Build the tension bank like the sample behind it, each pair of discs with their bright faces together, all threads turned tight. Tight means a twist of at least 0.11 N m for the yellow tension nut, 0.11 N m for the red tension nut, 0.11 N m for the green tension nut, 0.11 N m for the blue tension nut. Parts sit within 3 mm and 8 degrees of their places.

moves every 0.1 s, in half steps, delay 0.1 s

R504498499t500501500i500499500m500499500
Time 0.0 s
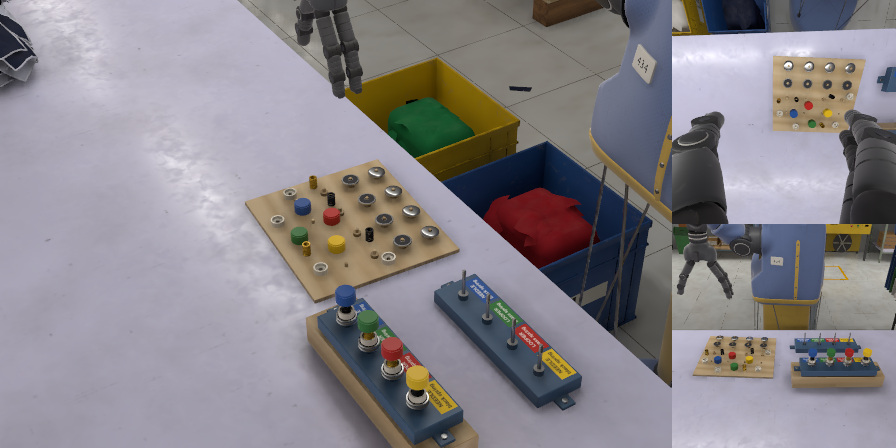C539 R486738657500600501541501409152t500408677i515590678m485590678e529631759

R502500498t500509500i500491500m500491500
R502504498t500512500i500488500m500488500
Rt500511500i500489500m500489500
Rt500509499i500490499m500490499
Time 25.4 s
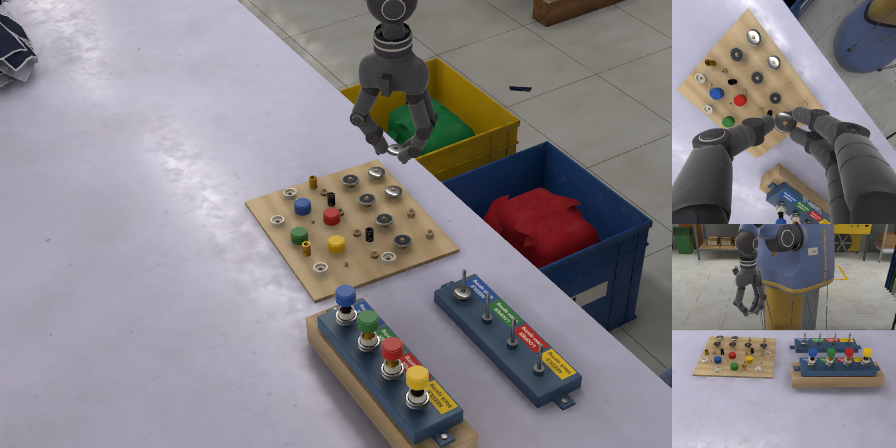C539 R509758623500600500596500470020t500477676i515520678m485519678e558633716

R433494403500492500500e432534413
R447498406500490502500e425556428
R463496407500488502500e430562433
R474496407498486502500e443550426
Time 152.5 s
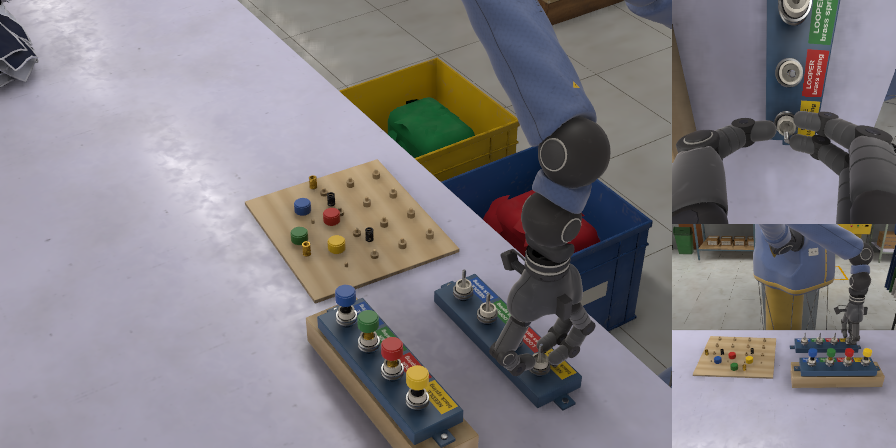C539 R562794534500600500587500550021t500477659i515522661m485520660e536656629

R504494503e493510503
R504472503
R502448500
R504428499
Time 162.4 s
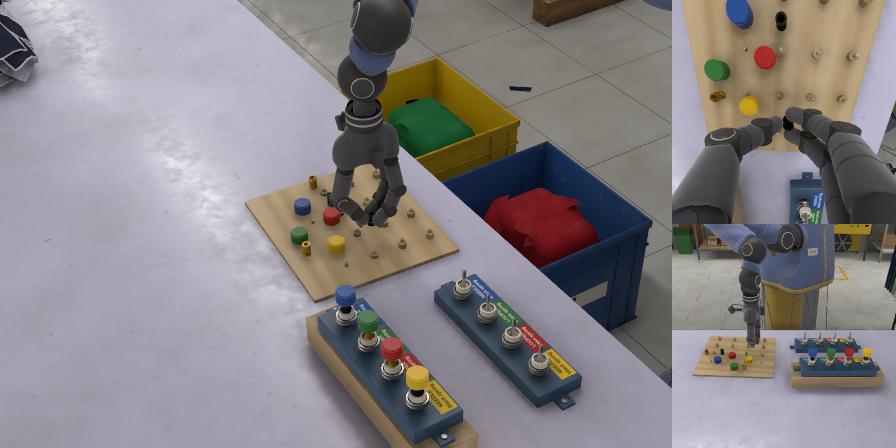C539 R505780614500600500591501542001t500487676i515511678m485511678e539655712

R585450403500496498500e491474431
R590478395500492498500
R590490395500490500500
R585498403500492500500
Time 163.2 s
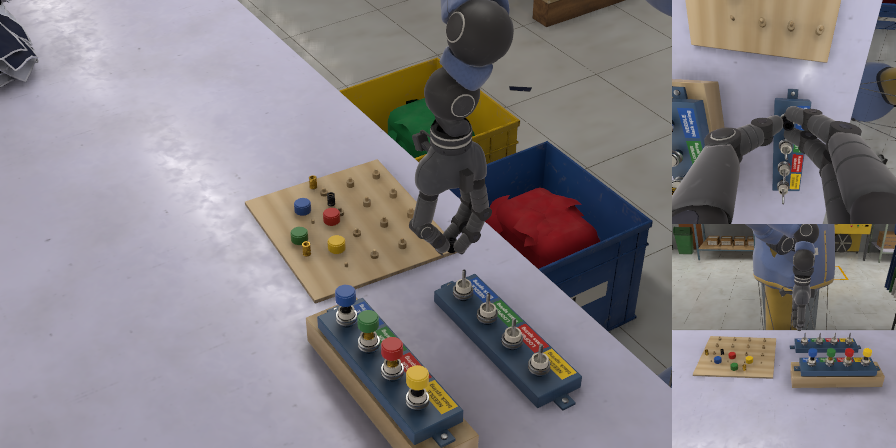C539 R535774578500600501587500548001t500487676i515511678m485511678e539644680

R515504485
R507508493
R504508499
R504508501
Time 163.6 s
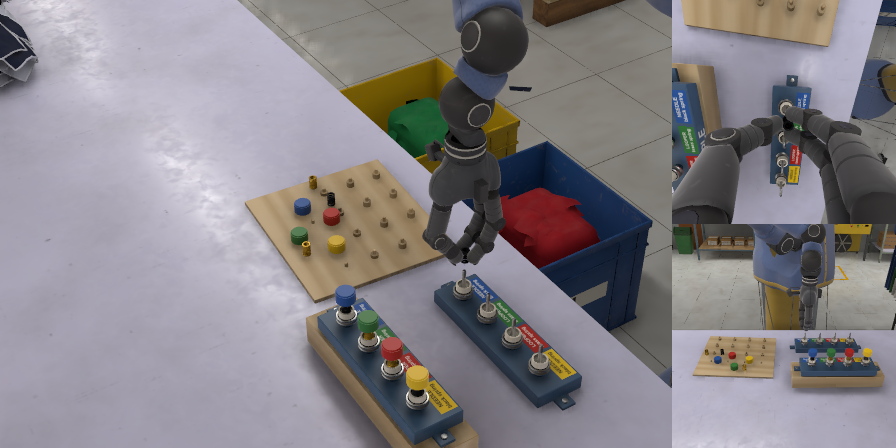C539 R537775576500600501587500549001t500487676i515511678m485511678e538644677

R504506503498500500500
R502504502
R502502502
hold
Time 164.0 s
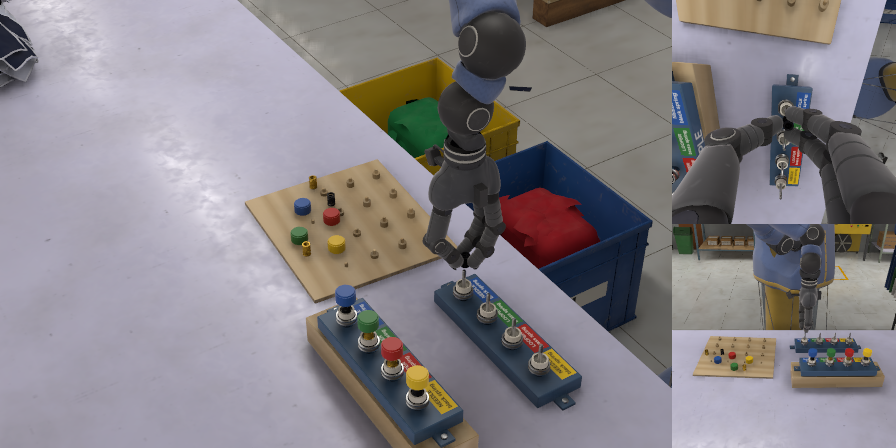C539 R537777576500600500587500549001t500487676i515511678m485511678e537645677

hold
hold
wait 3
R504500501
R504504501
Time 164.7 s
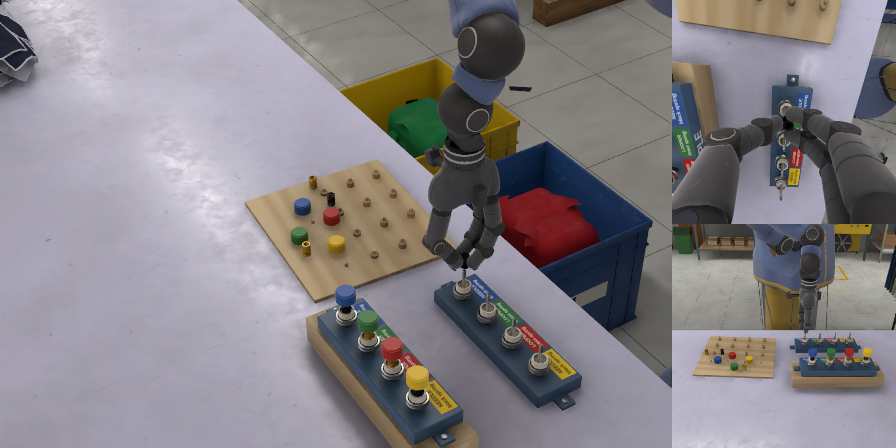C539 R537778576500600500587500549001t500487676i515511678m485511678e537645677

R502508500
R502512502
R502518502
R504524501
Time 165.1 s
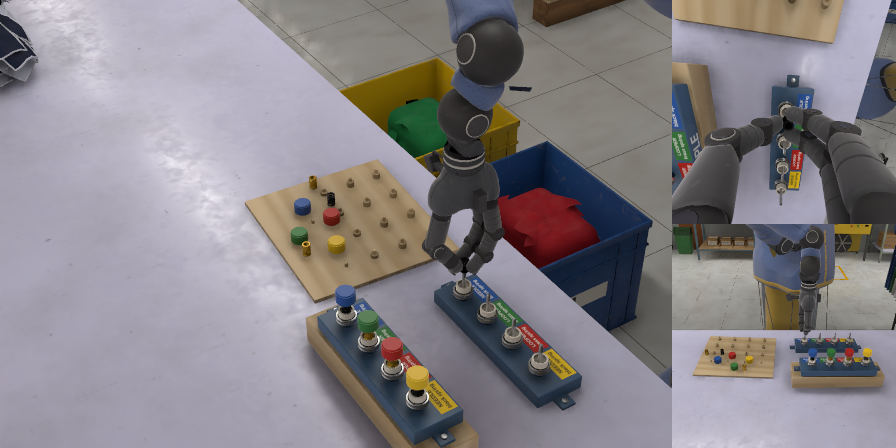C539 R537781576500600500587500549001t500487676i515511678m485511678e536647676

R504528501
R504526501
R504518501
R502510500
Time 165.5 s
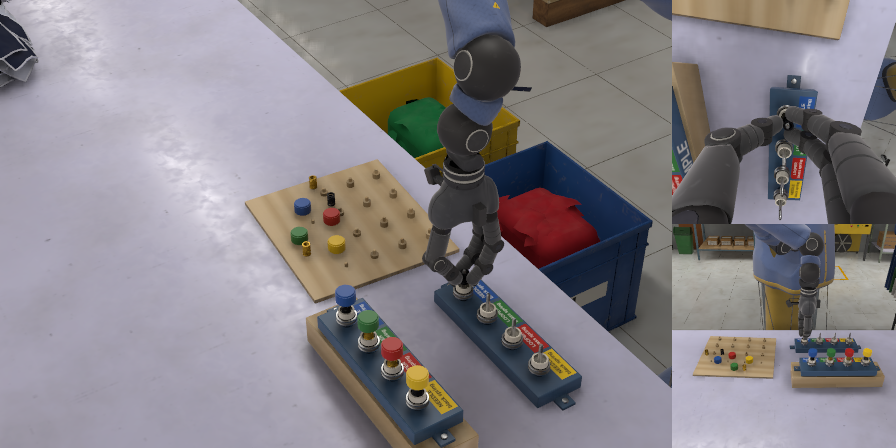C539 R537787576500600500587500549001t500487676i515511678m485511678e534649674

Rt500498500i500502500m500502500
Rt500495500i500506500m500506500
Rt500492500i500508500m500508500
R504498503m500507500
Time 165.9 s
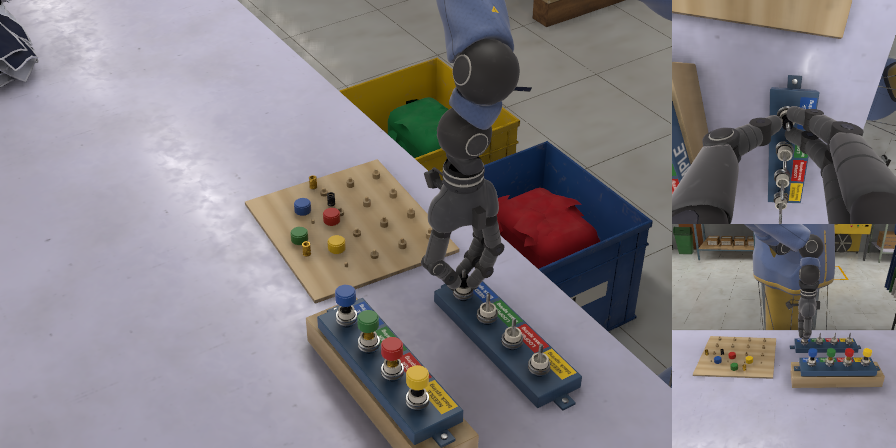C539 R537787576500600500587500549013t500482676i515517678m485516678e534650674

hold
hold
hold
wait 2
R502468500
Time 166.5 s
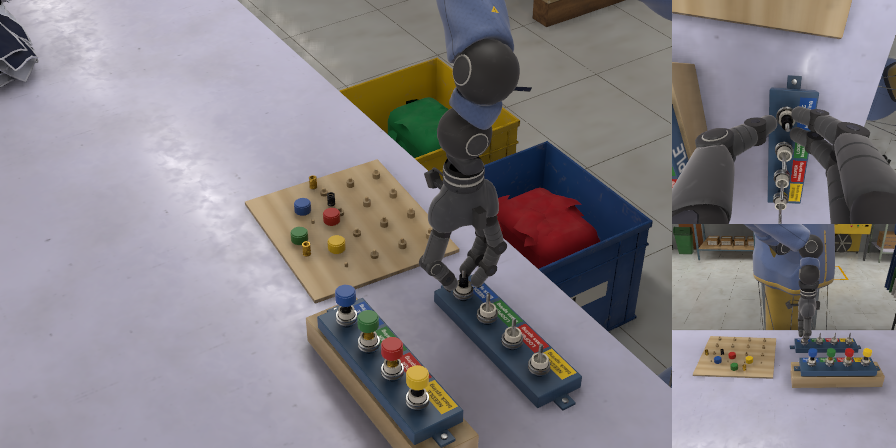C539 R537787576500600500587500549018t500479676i515519678m485519678e534650674

R497442504500502500500
R476430518500508500500
R448440535500516500500
R417460551500524500500
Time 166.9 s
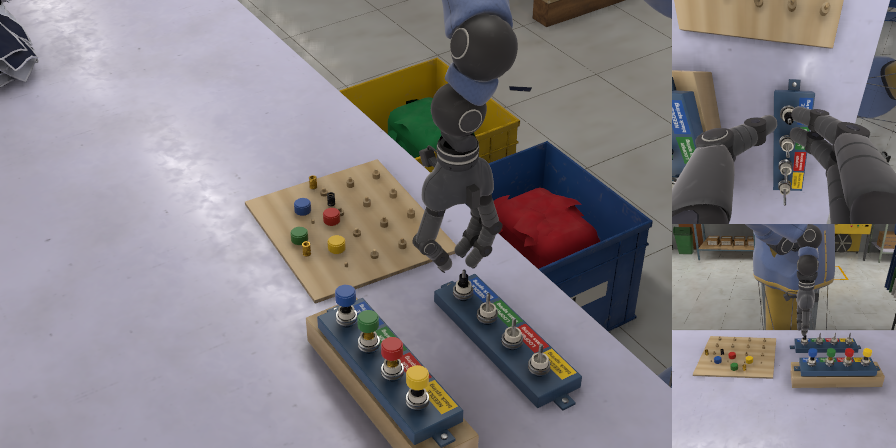C539 R531775579500600499590500544018t500479676i515519678m485519678e537647683

R394482563502528500500
R384494569502530500500
R384498569502528500500
R384498569502526502500
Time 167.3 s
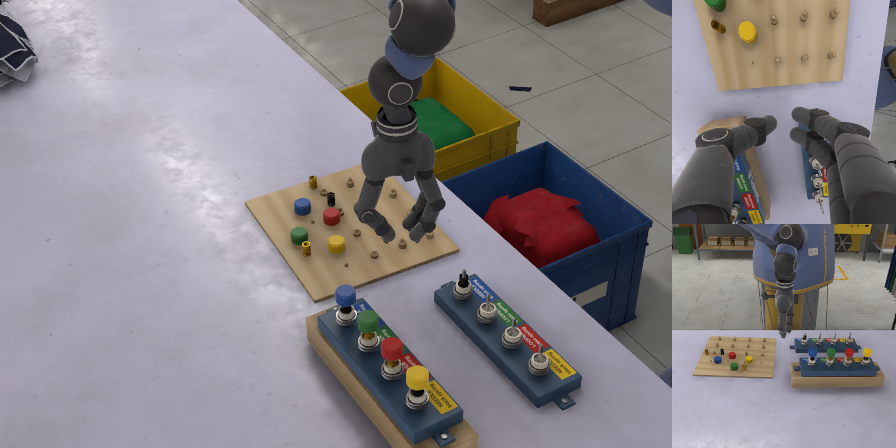C539 R508773593501600499597499525018t500479676i515519678m485519678e536652695

R386500569502526502500
R386504569502526502500
R391514568502524502500
R410530556504516503500
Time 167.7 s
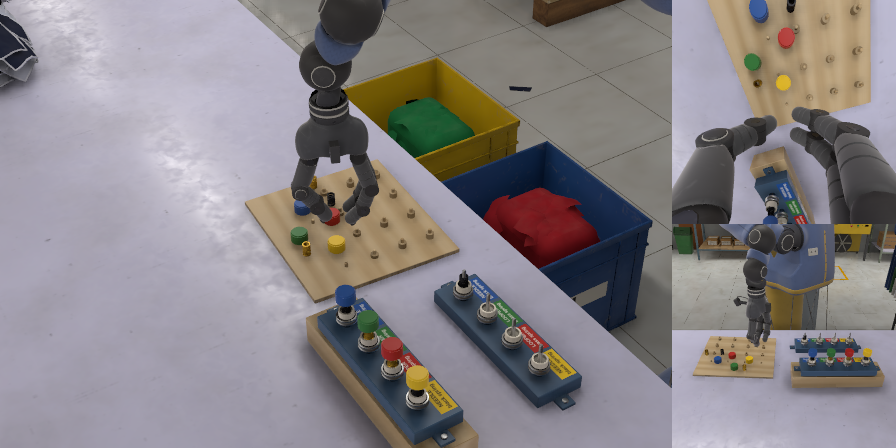C539 R481776609502600499600498505018t500479676i515519678m485519678e534657701

R435544538503508505500
R467548520501500504500
R492542509500496502500
R501528504500496502500
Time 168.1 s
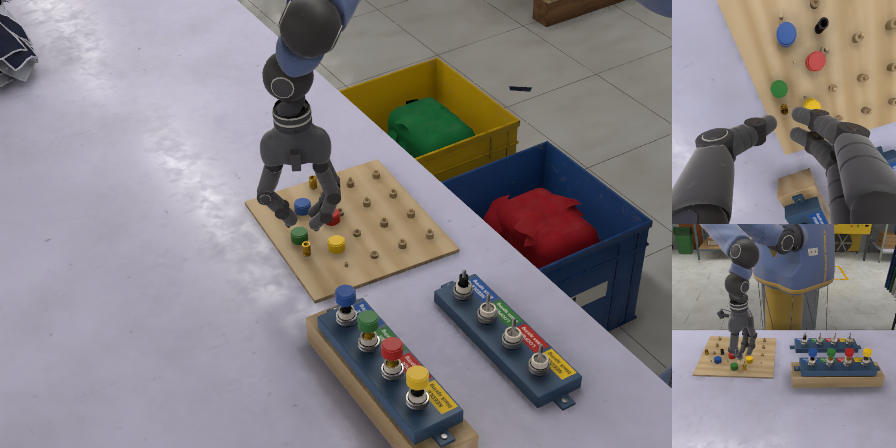C539 R474784612501600500600499505018t500479676i515519678m485519678e532663701

R504518501
R504508499
hold
hold
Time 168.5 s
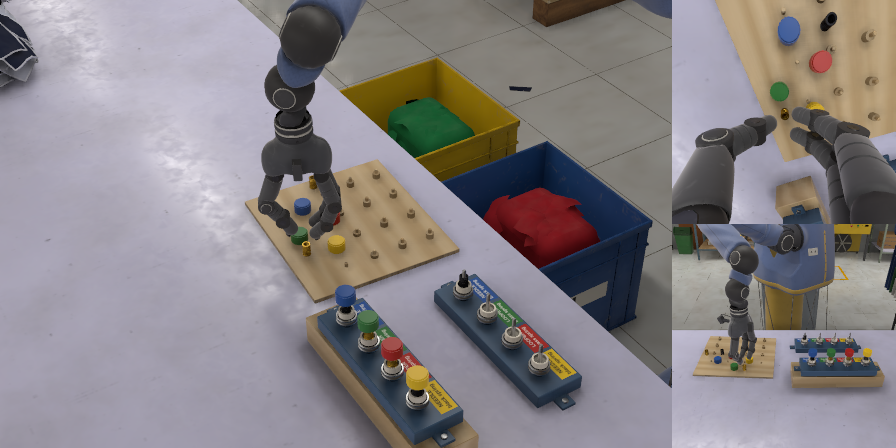C539 R474787612500600500600500506018t500479676i515519678m485519678e531664701

hold
R500514500
R498530500
R500538500
R502532500t500502500i500498500m500498500
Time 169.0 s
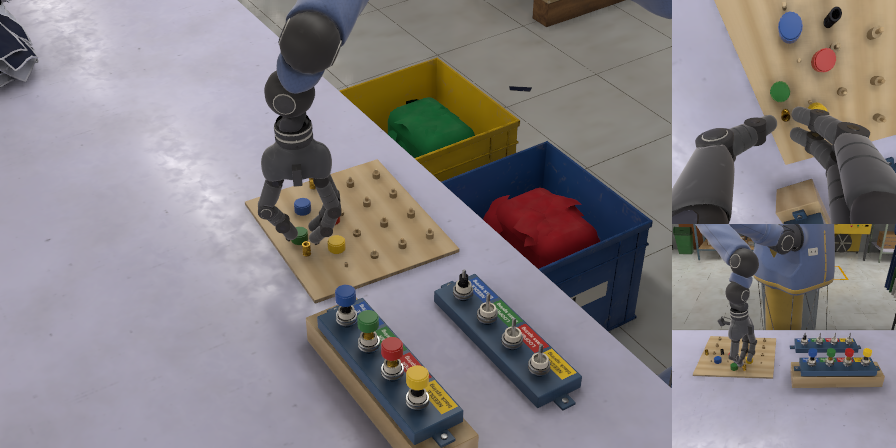C539 R474792612500600500600500506018t500479676i515519678m485519678e529667700

R504522501t500501500i500499500m500499500
R504514501t500502500i500498500m500498500
Ri500499500
Rt500499500i500501500
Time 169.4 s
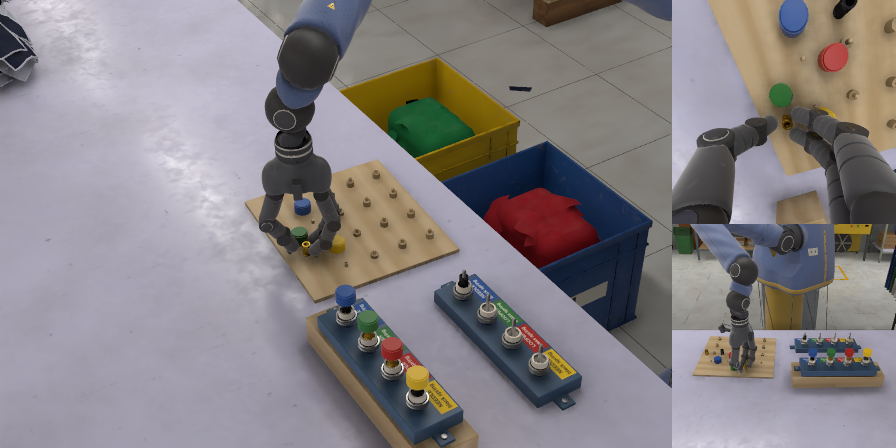C539 R474797612500600500600500506015t500481676i515518678m485518678e528669700

Rt500501500i500499500
Rt500503500i500497500m500497500
Rt500504500i500496500m500495500
Rt500504500i500496500m500495500
Rt500504500i500496500m500495500
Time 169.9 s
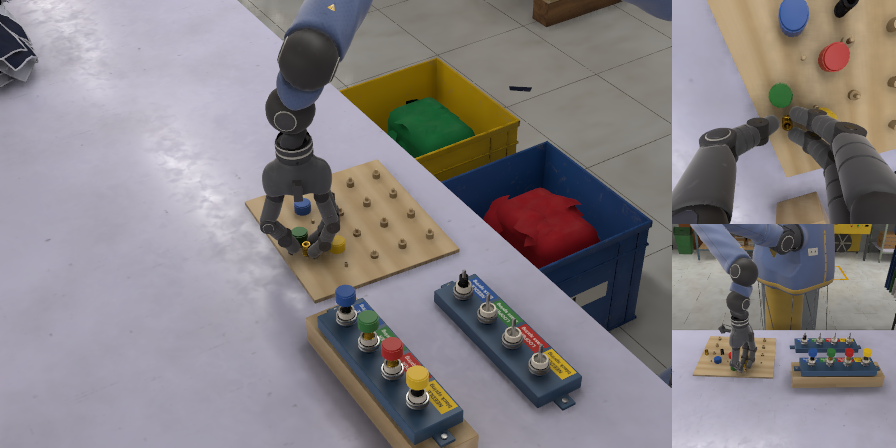C539 R474797612500600500600500506009t500484676i515515678m485514678e528669700

Rt500504500i500496500m500495500
Rt500504500i500495500m500495500
Rt500499500i500495500m500495500
Rt500499500i500495500
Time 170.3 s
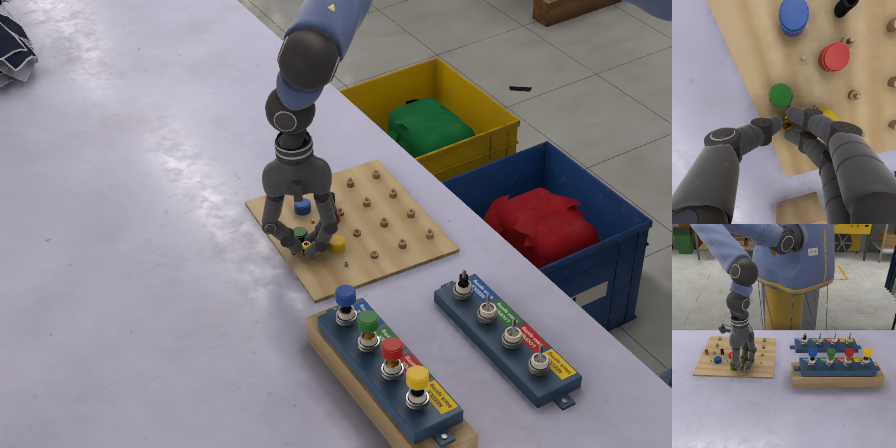C539 R474797612500600500600500506001t500487677i515511678m485510679e528669700

Rt500501499i500500499m500499499
hold
hold
hold
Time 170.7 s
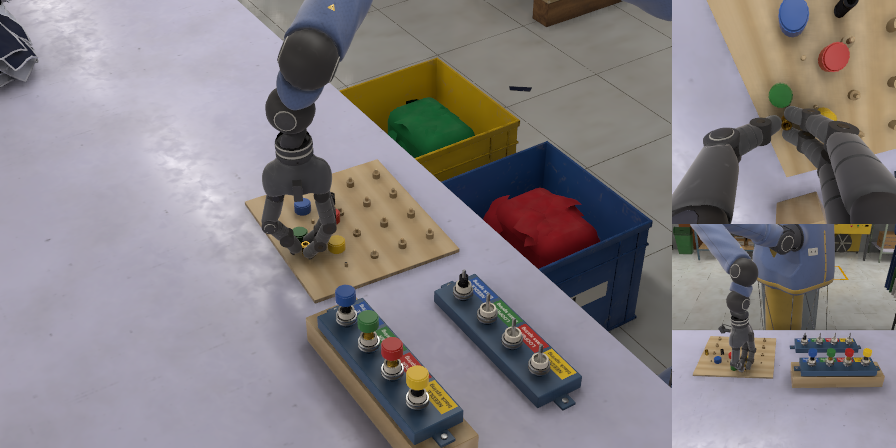C539 R474797612500600500600500506001t500486676i515510678m485509678e528669700

hold
R502490502
R502482502500498500500
R504464501
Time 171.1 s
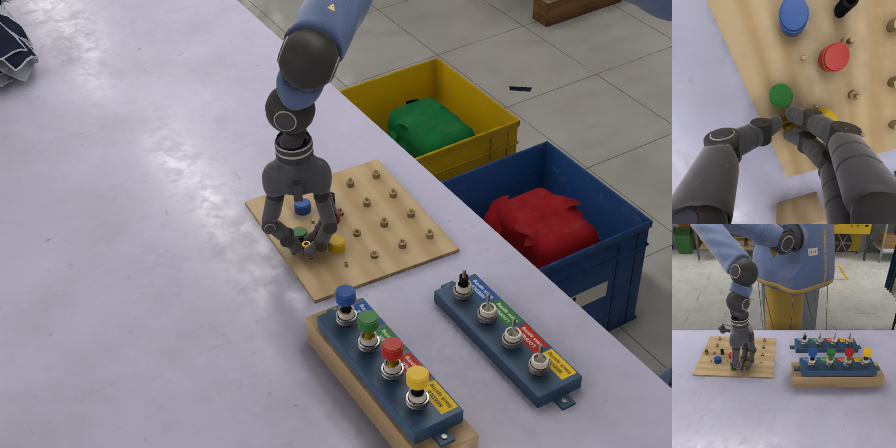C539 R474796612500600500600500506001t500487676i515511678m485510678e528669700

R504444501500502500500
R504412499500504500500
R505384495500506500500
R507366485502508500500
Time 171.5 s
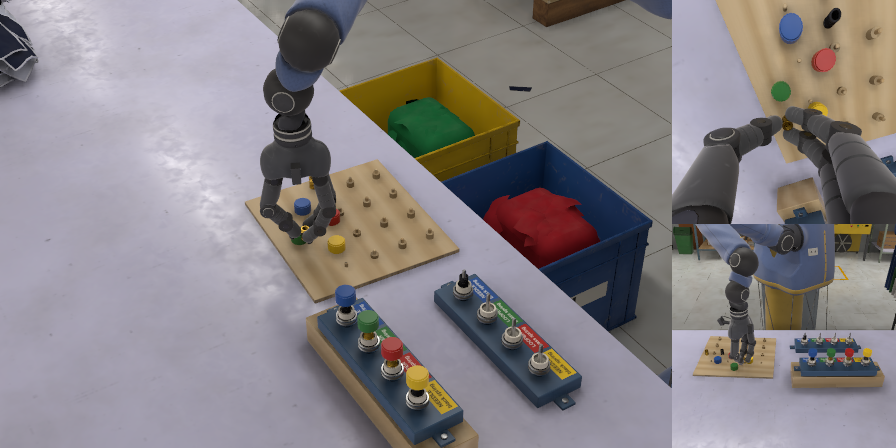C539 R474783612500600500600500505001t500487676i515511678m485510678e533660701

R513368474502508500500
R530400441500500500500
R546440409500490500500
R562474392502484500500
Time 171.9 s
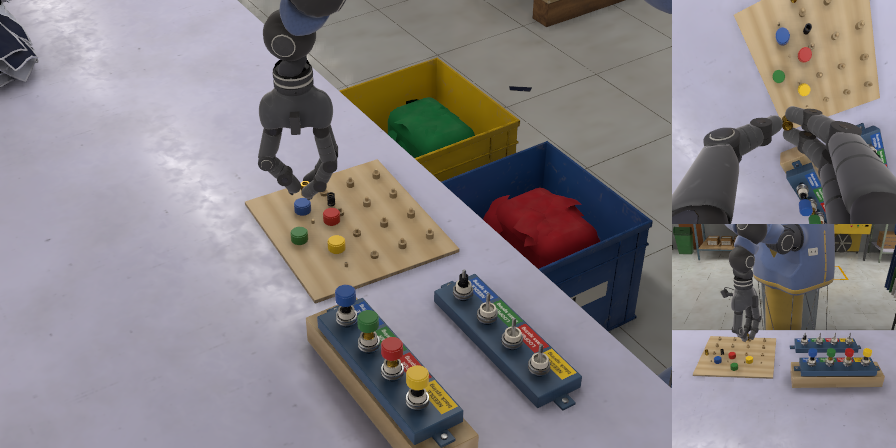C539 R480759600500600500600500504001t500487676i515511678m485510678e538648692

R575490388500482500500
R590496395498480500500
R602494406498478498500
R614494419498478500500
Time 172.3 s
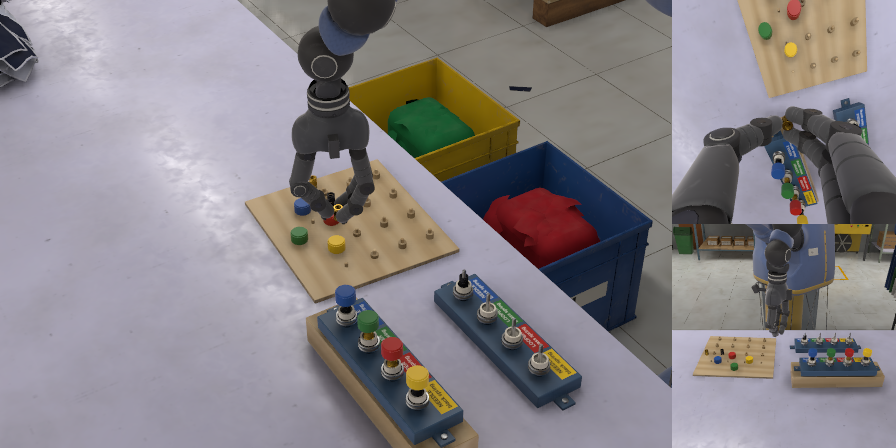C539 R494758580499600501599500516001t500487676i515511678m485510678e539642677

R622496428498476500500
R629496444496476499500
R633496457498476498500
R636500472498474498500
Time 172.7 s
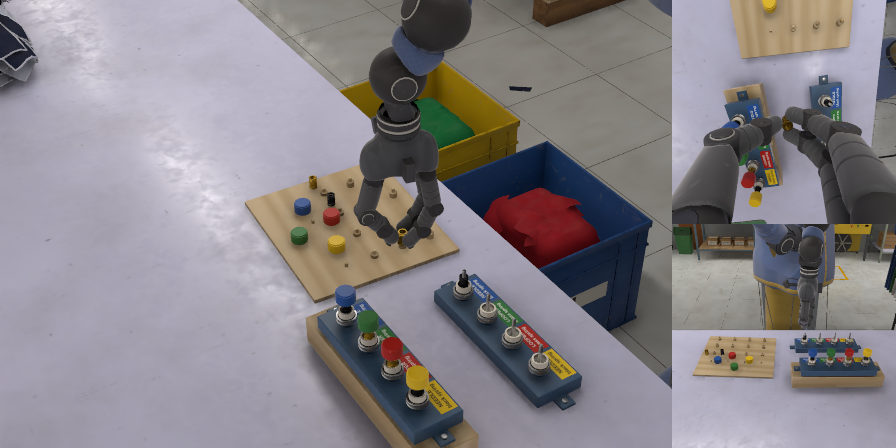C539 R520758566499600501595501532001t500487676i515511678m485510678e543637670

R632510481498474498500
R602538492498480498500
R562564498498486498500
R526568501
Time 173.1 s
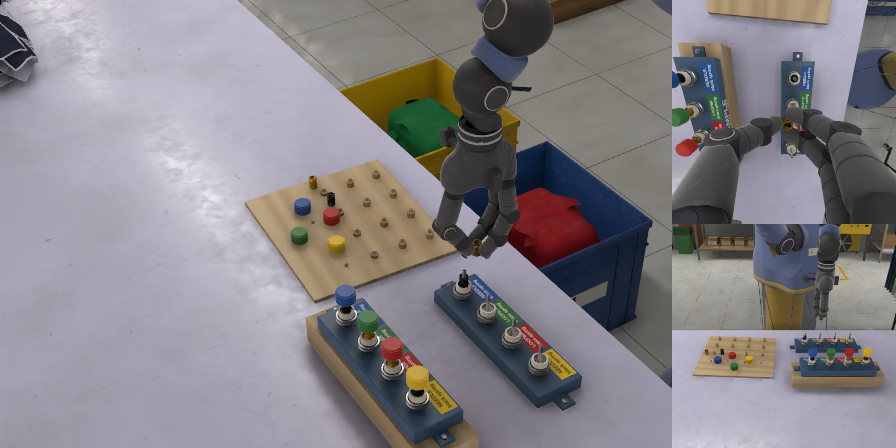C539 R543763562499600501588501547001t500487676i515511678m485510678e543637665

R510552502498496498500
R504532501
R506518501
R506512501
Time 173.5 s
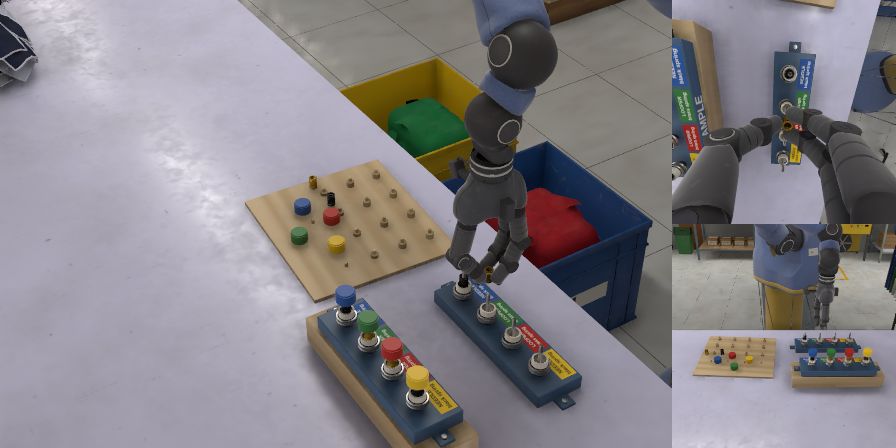C539 R545774562500600500587500550001t500487676i515511678m485510678e540640662

R504510503
R502508502
R502504502
R502502500
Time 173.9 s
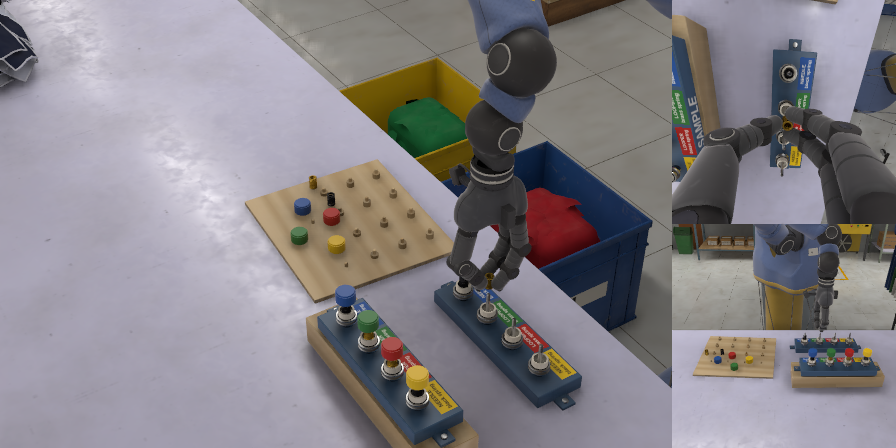C539 R545777562500600500587500550001t500487676i515511678m485510678e540641662

R504502501
hold
hold
hold
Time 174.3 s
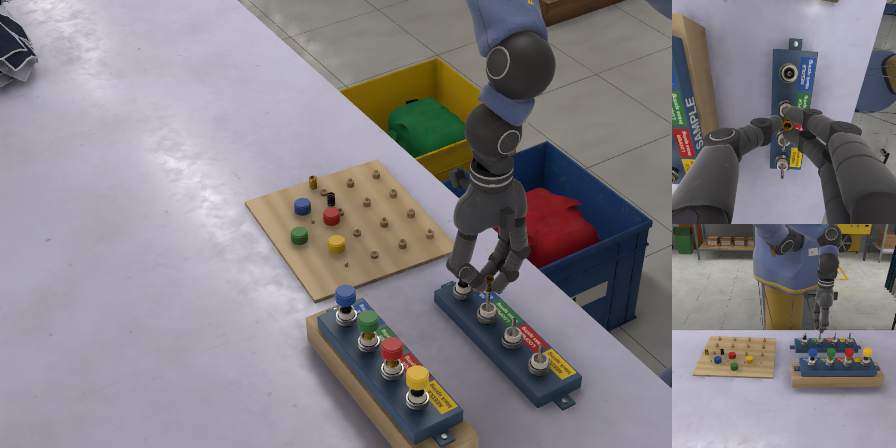C539 R545777562500600500587500550001t500487676i515511678m485510678e539642662

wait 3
R502502500
R502506500
R504508503
R504510503
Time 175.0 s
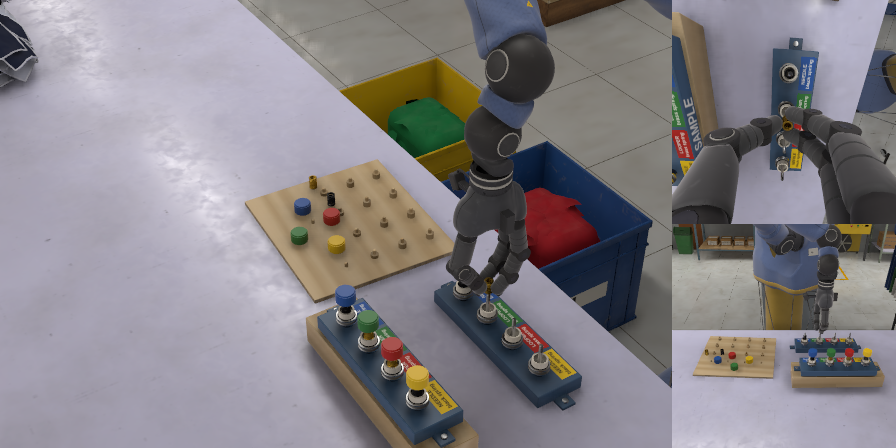C539 R545779562500600500587500550001t500487676i515511678m485510678e539642661

R502518500
R502524500
R502528500
R504526503
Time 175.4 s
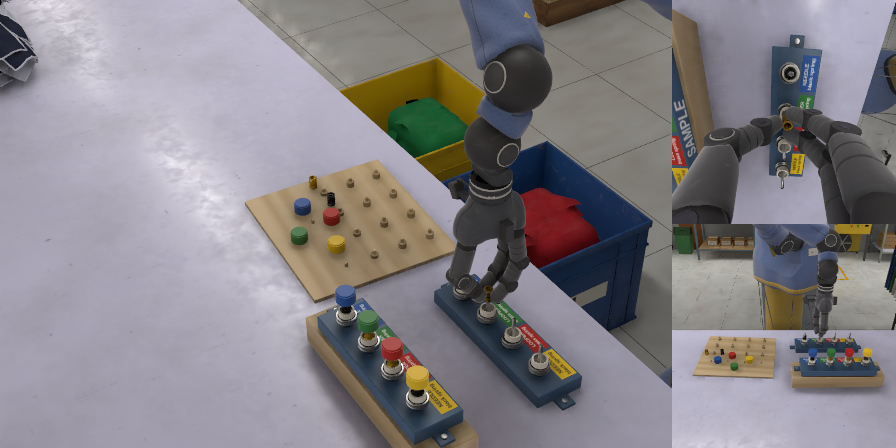C539 R545784562500600500587500550001t500487676i515511678m485510678e537645659

R504518503
R504510501
Rt500499500i500502500m500501499
Rt500495501i500506501m500506500
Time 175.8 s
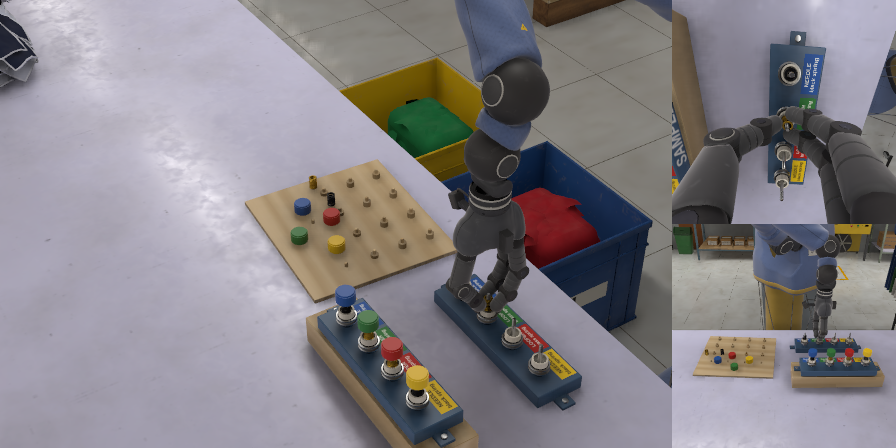C539 R545788562500600500587500550002t500486676i515512678m485510678e537646658

Rt500493500i500508500m500509500
Ri500507500m500509500
Rt500496500i500504500
hold
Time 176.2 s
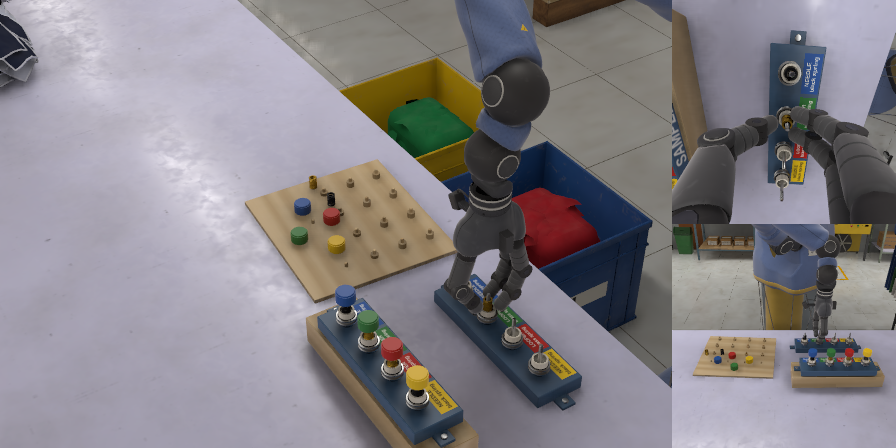C539 R545787562500600500587500550017t500480676i515519678m485519678e537646658

hold
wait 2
R502468502500502500500
R502434502
R500400502500502500500
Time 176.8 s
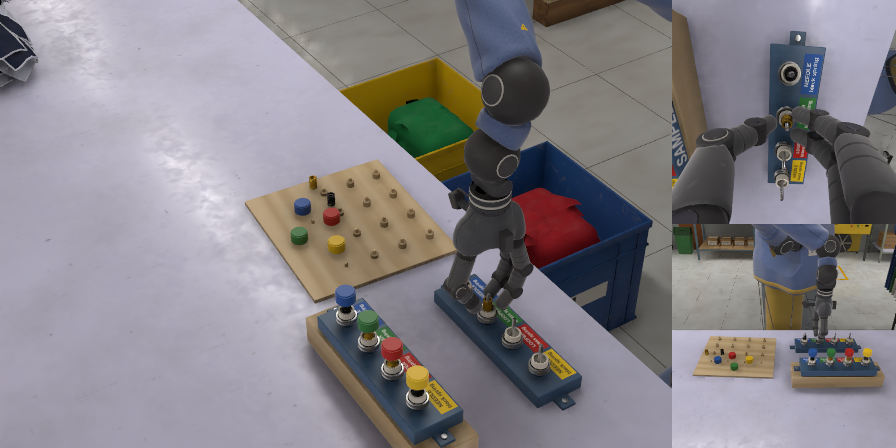C539 R545784562500600500587500549018t500479677i515519678m485520678e538644661

R489386506500502500500
R456390518500504500500
R420412531
R391450546
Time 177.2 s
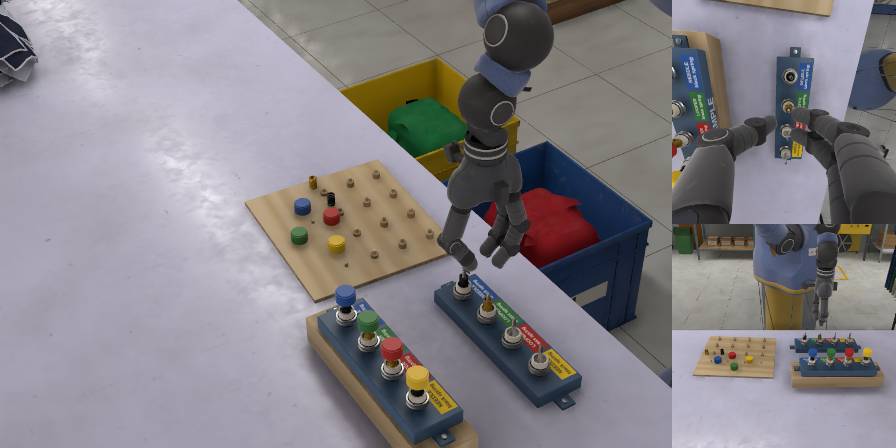C539 R536760565500600499588500547018t500479677i515519678m485520678e543636672

R377482555502498500500
R373498567502492500500
R379500576502488502500
R387498588499486504500
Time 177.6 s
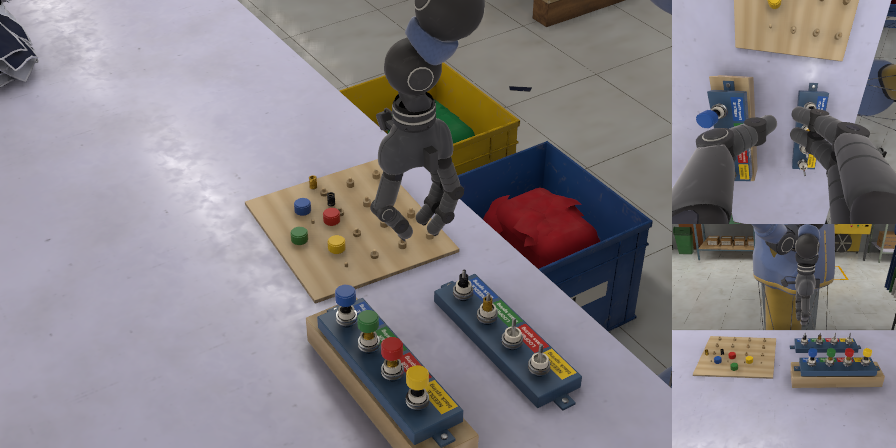C539 R513758576501600500586499550018t500479677i515519678m485520678e542639681

R397498598500484502500
R407500610502480502500
R418500618502476502500
R432500627501474504500
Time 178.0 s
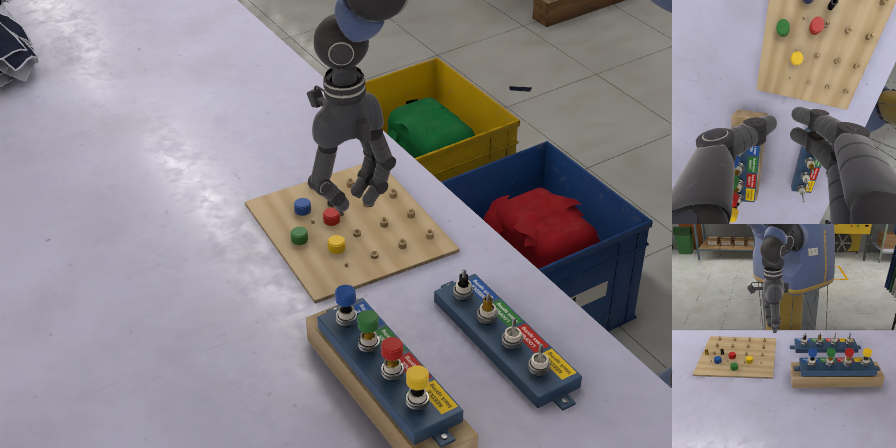C539 R489758600501600499578499563018t500479677i515519678m485520678e543641695

R443500633501474504500
R458500639502472502500
R470498643502472502500
R483498646502474502500
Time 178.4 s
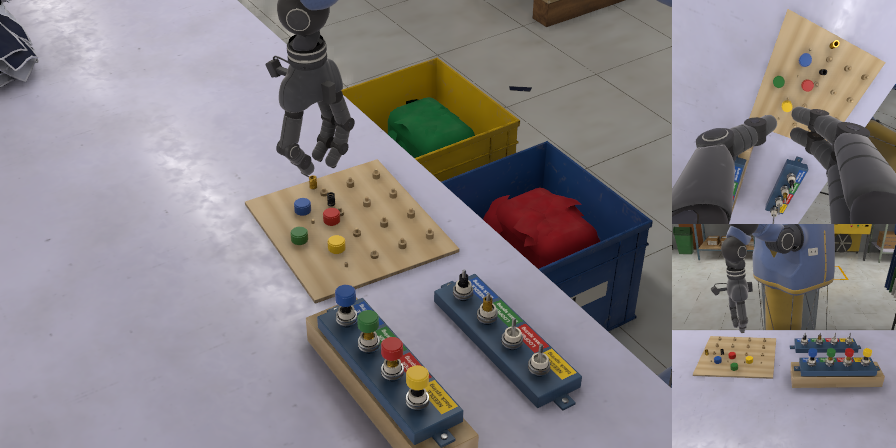C539 R479758628500600499564501577018t500479677i515519678m485520678e549641712

R492506643502474500500
R500542622502472500500
R501580596504470503500
R503604558504470501500
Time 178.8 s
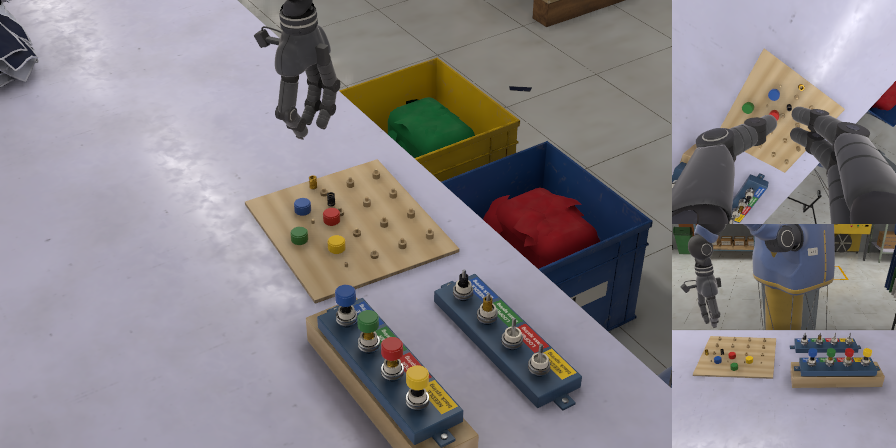C539 R478763652500600499550501586018t500479677i515519678m485520678e556642726

R503600525502474500500
R503580507500482502500
R506556501500490502500
R505534503
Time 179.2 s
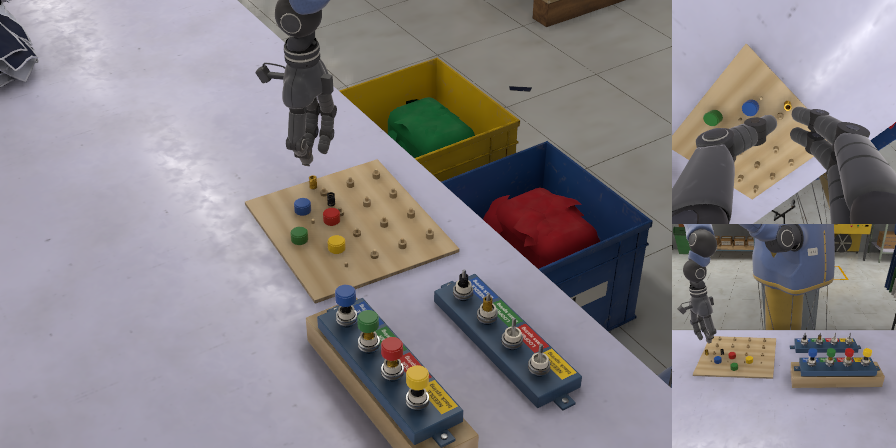C539 R477783658500600500536500593018t500479677i515519678m485520678e551648726

R504520501
R502508500
R502500500
hold
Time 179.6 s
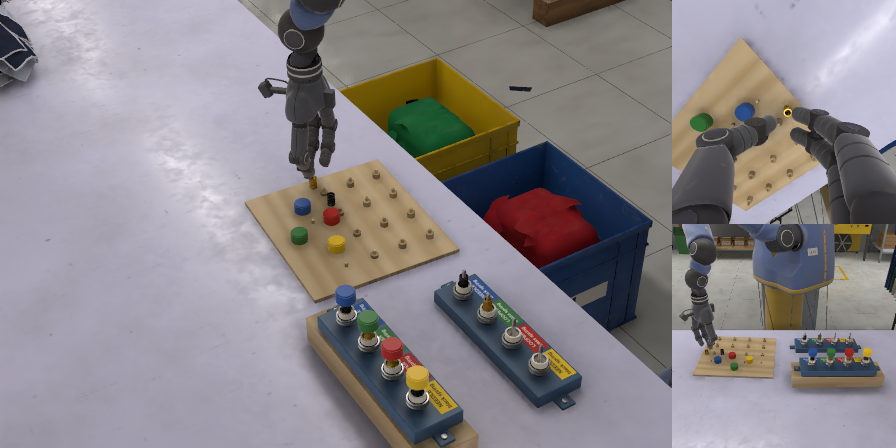C539 R477788658500600500535500594018t500479677i515519678m485520678e550650726

hold
hold
R499512504
R496528507
R496536507
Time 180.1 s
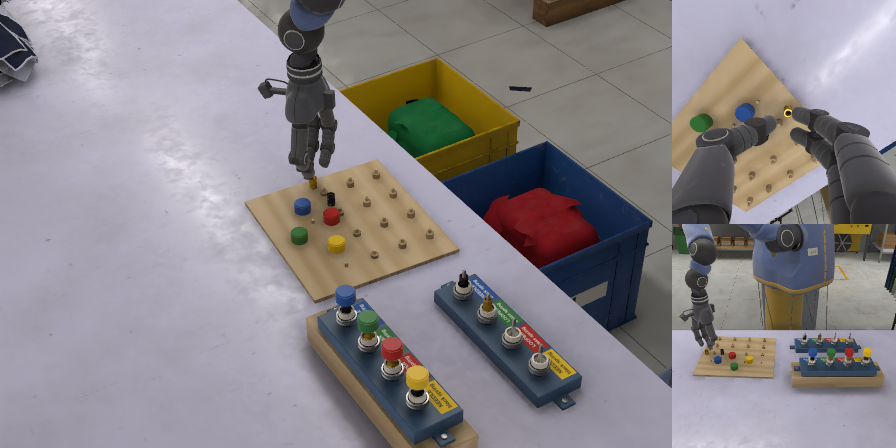C539 R477790658500600500535500594018t500479677i515519678m485520678e548652726

R501532504t500502500i500498500m500497500
R504522501t500501500i500499500m500500501
R504514501t500502500i500498500m500498500
Ri500499500m500500499
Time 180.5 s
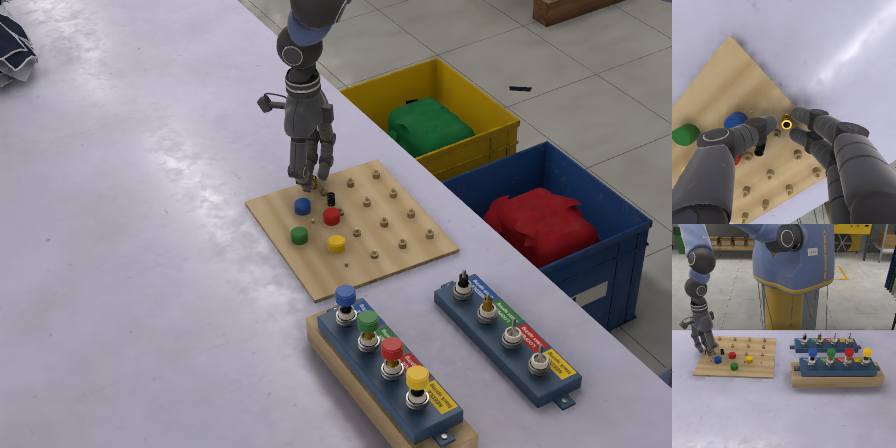C539 R476796659500600500535500594016t500480677i515518678m485519678e546655726

Ri500501500m500499500
Ri500499500m500499500
Rt500503500i500497500m500498501
Rt500505500i500495500m500495500
Rt500505500i500495500
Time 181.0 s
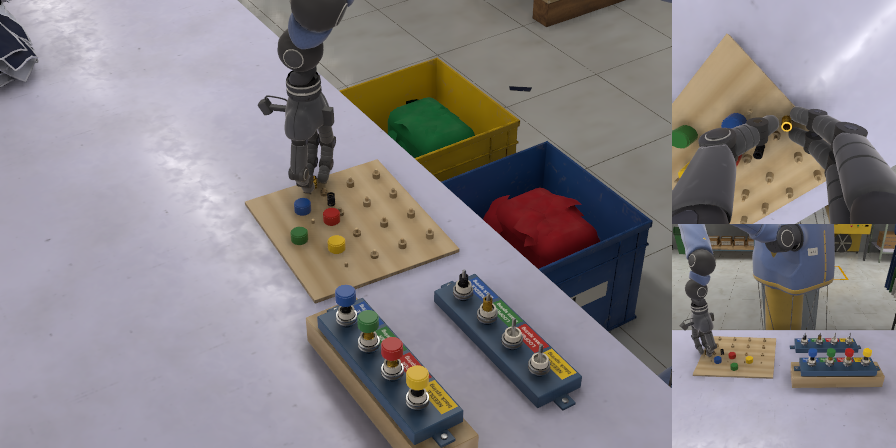C539 R476797659500600500535500594010t500483677i515516678m485516678e546655726

Rt500505500i500495500m500495500
Rt500505500i500495500m500495500
Rt500505500i500495500m500495500
Rt500501500i500498500m500499500
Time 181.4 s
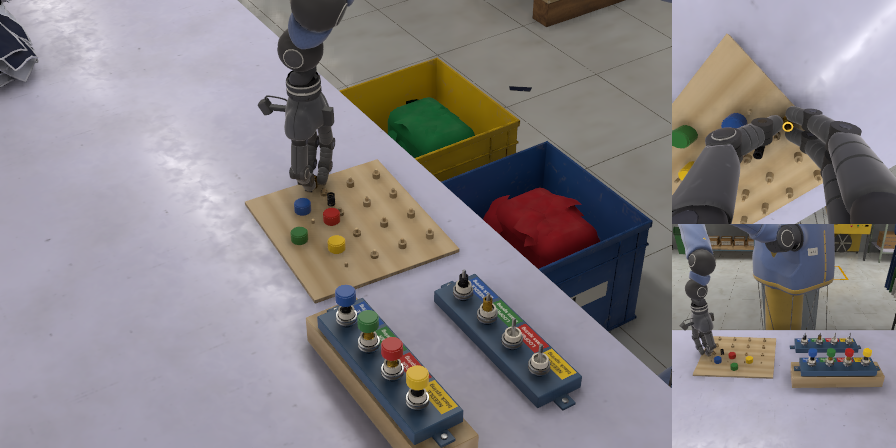C539 R476797659500600500535500594001t500488677i515510678m485512679e546655726

Rt500501499i500501500m500499499
hold
hold
hold
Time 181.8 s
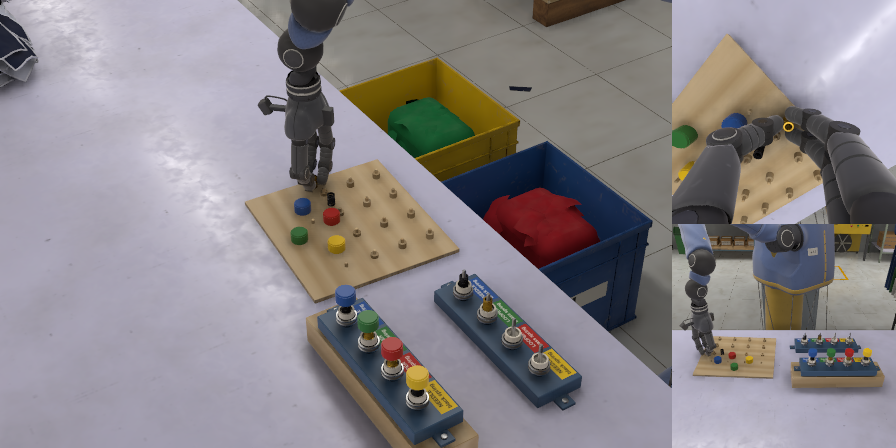C539 R476797659500600500535500594001t500488677i515511678m485513678e546655726

hold
R502490500
R502482500
R502464500500502500500
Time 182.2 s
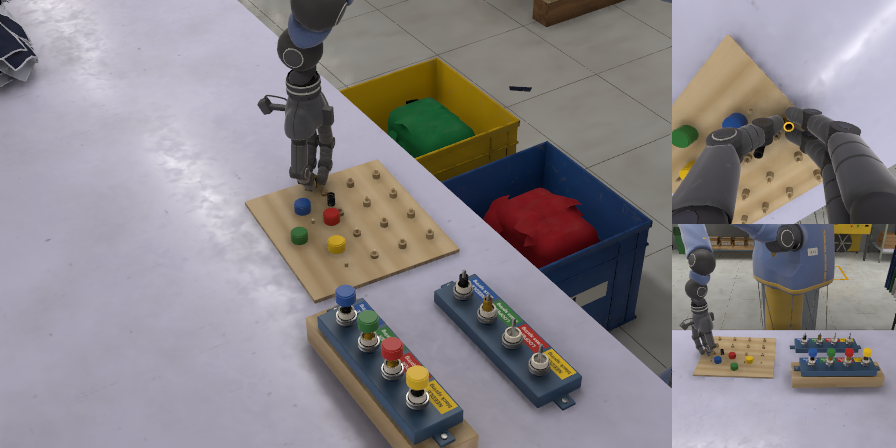C539 R476796659500600500535500594001t500488677i515511678m485513678e547654726

R504442499500504500500e510486502
R503408496500512500500
R504382491500522500500
R502368478500530500500
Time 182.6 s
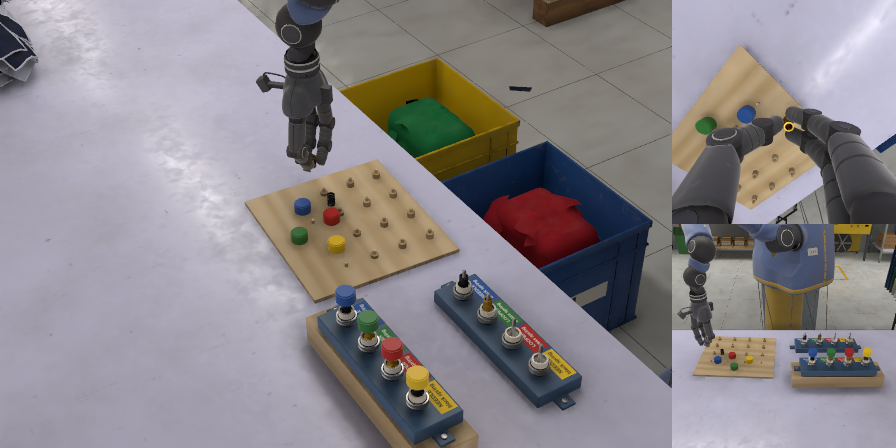C539 R477775657500600500545501589001t500488677i515511678m485513678e552647727

R504372458500532500500
R507404422502528498500
R512442390502524498500
R518476369500520498500
